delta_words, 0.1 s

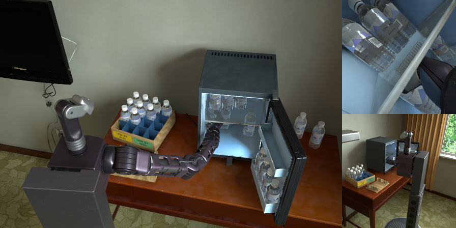R 175 1213 1379, -38 -3 92, 92 0 38, 28, tips 12 16 105, 20 59 106, 5 54 106, -8 34 55, -18 33 50. Base. Camera 1425, -2 66 75, 100 3 0

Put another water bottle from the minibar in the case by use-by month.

R right 4 up 4 near 20 close 18t501516497i499492498m500495497r500500498l500500498 B500500500
